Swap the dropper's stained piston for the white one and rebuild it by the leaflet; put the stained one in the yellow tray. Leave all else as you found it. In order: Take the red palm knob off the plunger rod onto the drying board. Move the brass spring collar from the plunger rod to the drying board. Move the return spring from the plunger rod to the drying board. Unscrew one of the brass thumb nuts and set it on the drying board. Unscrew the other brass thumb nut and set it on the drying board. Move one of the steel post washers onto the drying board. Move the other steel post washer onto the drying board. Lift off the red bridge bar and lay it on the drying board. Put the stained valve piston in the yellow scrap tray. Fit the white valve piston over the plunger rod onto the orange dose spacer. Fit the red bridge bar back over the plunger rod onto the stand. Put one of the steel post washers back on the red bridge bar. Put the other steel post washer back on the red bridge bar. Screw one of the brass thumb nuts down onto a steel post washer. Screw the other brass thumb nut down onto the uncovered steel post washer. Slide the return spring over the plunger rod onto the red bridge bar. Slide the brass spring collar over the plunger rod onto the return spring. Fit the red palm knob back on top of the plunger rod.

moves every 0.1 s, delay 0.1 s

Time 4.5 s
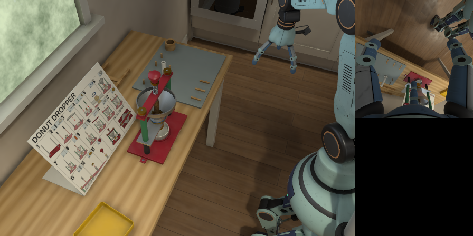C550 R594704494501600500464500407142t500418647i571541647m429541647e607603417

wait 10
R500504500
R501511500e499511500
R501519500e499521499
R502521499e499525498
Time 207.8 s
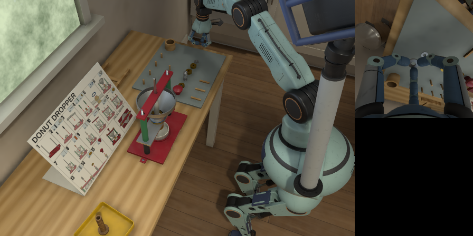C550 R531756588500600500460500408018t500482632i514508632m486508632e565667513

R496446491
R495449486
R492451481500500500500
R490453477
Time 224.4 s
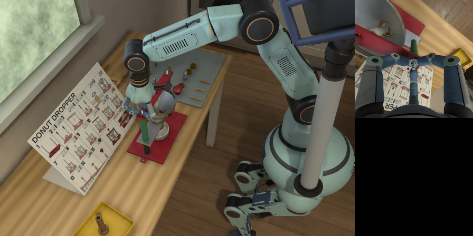C550 R471718440500600500461500408021t500481632i516508632m484509632e553627443

hold
R500498500t500499501m499501500
R500490500
R500479500
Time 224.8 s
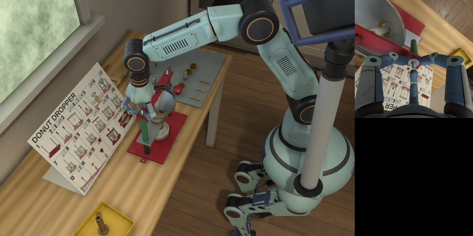C550 R471717440500600500461500408029t500477632i520511632m480511632e553627443

R500465500
R500456501t500495500i505503500m495503500
R503458508t500493500i506504500m494504500
R507467518t500494500
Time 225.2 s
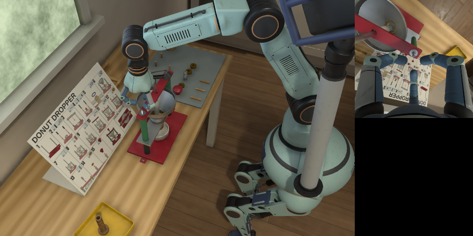C550 R471706440500600500461500408030t500477633i520511632m480511632e557625443

R512481532
R517492544
R520498551
R520500551
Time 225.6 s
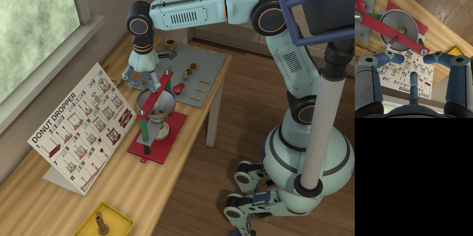C550 R476694453499600500461500408044t500470633i525515632m474515632e562622446

R520500552
R520500552
R520500552
R520500552
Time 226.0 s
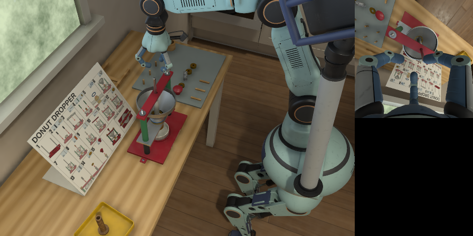C550 R484693473500600499461499408044t500470633i526515632m474515632e568620452

R520501552
R520501553
R520500552
R520500551
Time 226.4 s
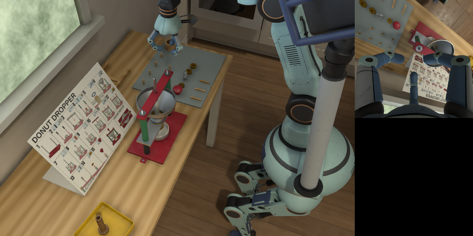C550 R495694499500600499461499408044t500470633i526515632m474515632e570620458

R520502551
R520504551
R520507552
R520511552
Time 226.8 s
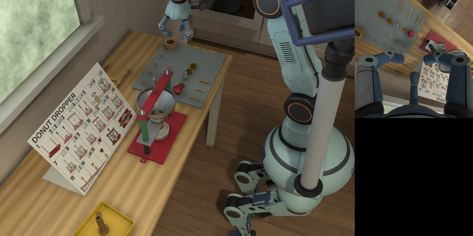C550 R502694518500600499461499408044t500470633i526515632m474515632e569623466

R519516549
R518521547
R517527545
R516532541
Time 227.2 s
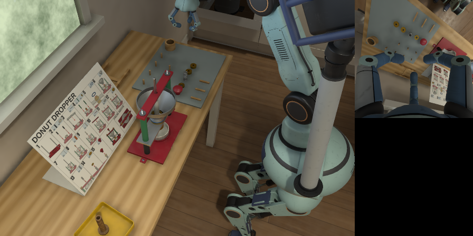C550 R512701543500600499461499408044t500470633i526515632m474515632e567628477

R514538536
R512543531
R510548526
R508551521
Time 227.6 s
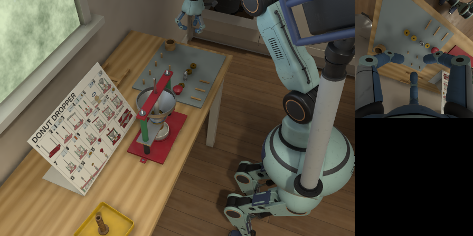C550 R519717559500600499461499408044t500470633i526515632m474515632e566637489

R506553515
R504553510
R503555506501501500500
R501556503
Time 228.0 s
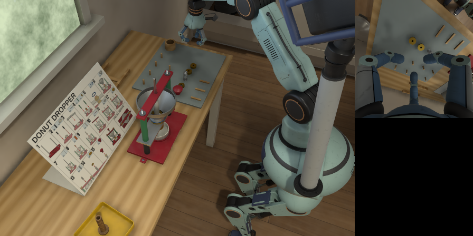C550 R522740566500600499461499408044t500470633i526515632m474515632e563646498

R500553501
R500549500
R500539500
R500526500
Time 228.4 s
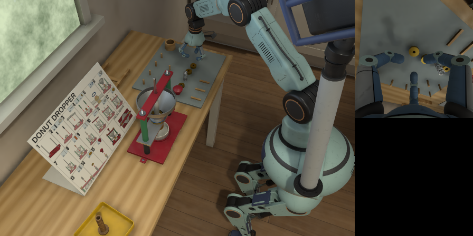C550 R522764567500600499461500408044t500470633i526515632m474515632e559657503

R500513500
hold
hold
hold
